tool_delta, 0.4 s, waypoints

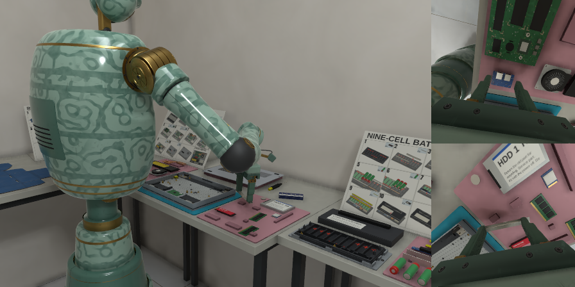R 104 451 1196, -6 100 7, 36 9 -93, 75. L -324 456 1461, 0 100 0, 70 0 71, 51. Base. Camera 506, 0 22 97, 100 -1 0

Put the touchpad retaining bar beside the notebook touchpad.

R454463498500502564490 L500500500
